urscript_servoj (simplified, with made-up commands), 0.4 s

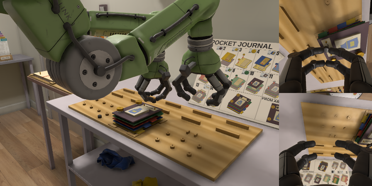R joints 5 -25 41 98 136 130 32, 437 -218 951, 20 3 -98, -13 99 1, 46, tips 19 -31 130, 18 31 130, -18 31 131, -18 -30 131. L joints -33 -8 73 21 24 -105 44, 471 -5 891, 7 16 -99, -92 39 0, 9, tips 18 14 131, 18 -11 131, -18 -8 129, -18 8 129. Torso joints 821. Base. Camera -100 -529 1183, 66 68 -33, 71 -70 -2
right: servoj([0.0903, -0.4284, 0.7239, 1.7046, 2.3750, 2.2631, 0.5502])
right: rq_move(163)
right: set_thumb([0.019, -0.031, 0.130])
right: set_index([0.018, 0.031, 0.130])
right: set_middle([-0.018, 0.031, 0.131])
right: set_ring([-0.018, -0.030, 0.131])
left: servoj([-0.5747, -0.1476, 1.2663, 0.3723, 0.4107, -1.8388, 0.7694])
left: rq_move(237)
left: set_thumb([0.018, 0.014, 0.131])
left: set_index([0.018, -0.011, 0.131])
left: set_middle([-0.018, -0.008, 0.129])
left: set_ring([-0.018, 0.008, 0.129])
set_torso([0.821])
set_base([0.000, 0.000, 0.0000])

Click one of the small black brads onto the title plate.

right: set_thumb([0.018, -0.031, 0.130])
left: servoj([-0.5774, -0.1479, 1.2622, 0.3724, 0.4085, -1.8339, 0.7708])
left: rq_move(255)
left: set_thumb([0.018, 0.011, 0.130])
left: set_index([0.018, -0.007, 0.129])
left: set_middle([-0.018, -0.007, 0.129])
left: set_ring([-0.018, 0.007, 0.129])
set_base([0.000, 0.000, 0.0001])
